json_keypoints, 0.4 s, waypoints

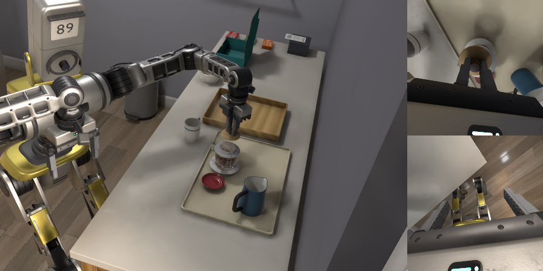R 317 -127 272, 0 0 -100, 0 -100 0, 110. L 387 448 148, 0 1 -100, 99 -16 -1, 20. Base. Camera 1074 -564 1005, -50 63 -59, 73 68 10
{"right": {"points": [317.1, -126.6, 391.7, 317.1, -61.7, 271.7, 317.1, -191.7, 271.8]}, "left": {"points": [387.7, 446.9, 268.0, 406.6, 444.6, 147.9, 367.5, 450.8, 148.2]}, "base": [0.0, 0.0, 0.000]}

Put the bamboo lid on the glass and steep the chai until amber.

{"left": {"points": [403.0, 419.2, 261.9, 412.8, 417.8, 141.9, 393.1, 421.0, 141.9]}, "base": [-0.1, -0.1, 0.000]}
